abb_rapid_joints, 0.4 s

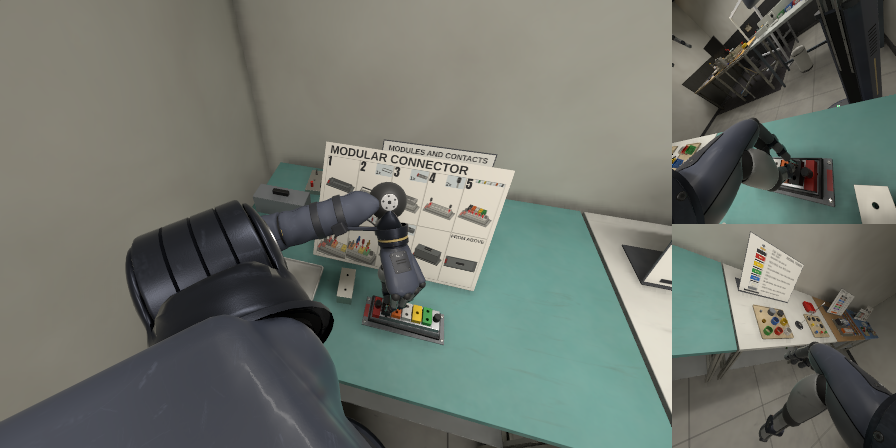R joints 19 123 -17 132 93 -43 42, 408 -364 337, 0 0 -100, 100 0 0, 96, tips 15 -12 123, 21 106 124, 4 106 125, -13 107 122, -28 104 102. L joints 1 45 -6 116 88 -96 -74, 329 240 80, -4 -7 -100, 26 96 -8, 0, tips 15 -36 124, 16 -56 126, 7 -44 64, -10 -43 56, -23 -42 52. Torso joints 738. Base. Head 59 49. Camera 91 67 646, 34 56 -75, 85 -52 0
T_ROB_R: MoveAbsJ [19.3,123.3,-16.6,132.5,93.0,-42.6,41.6], vmax, fine, tool0;
T_ROB_R: g_MoveTo 96.0;
T_ROB_R: Set_thumb [14.9,-12.0,123.1];
T_ROB_R: Set_index [21.1,105.6,124.2];
T_ROB_R: Set_middle [3.9,106.2,125.3];
T_ROB_R: Set_ring [-12.5,106.7,121.6];
T_ROB_R: Set_little [-28.2,104.4,102.2];
T_ROB_L: MoveAbsJ [0.6,44.8,-6.4,115.8,88.0,-96.3,-74.0], vmax, fine, tool0;
T_ROB_L: g_MoveTo 0.0;
T_ROB_L: Set_thumb [15.2,-36.5,124.0];
T_ROB_L: Set_index [16.0,-55.9,125.6];
T_ROB_L: Set_middle [6.8,-44.1,63.8];
T_ROB_L: Set_ring [-10.2,-42.7,56.2];
T_ROB_L: Set_little [-22.6,-41.9,51.6];
Set_torso [737.5];
Set_base [0.0,0.0,0.0];
Set_head [58.7,48.8];

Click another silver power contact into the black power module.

T_ROB_R: MoveAbsJ [19.3,123.3,-16.7,132.7,92.7,-42.5,41.8], vmax, fine, tool0;
T_ROB_L: MoveAbsJ [-5.7,50.1,10.9,120.4,92.1,-95.5,-61.9], vmax, fine, tool0;
T_ROB_L: g_MoveTo 5.2;
T_ROB_L: Set_thumb [15.2,-33.0,123.9];
T_ROB_L: Set_index [15.0,-61.7,125.5];
T_ROB_L: Set_middle [6.8,-43.7,67.5];
T_ROB_L: Set_ring [-10.1,-40.0,60.9];
T_ROB_L: Set_little [-21.5,-39.9,54.9];
Set_torso [738.3];
Set_base [0.2,0.0,0.0];
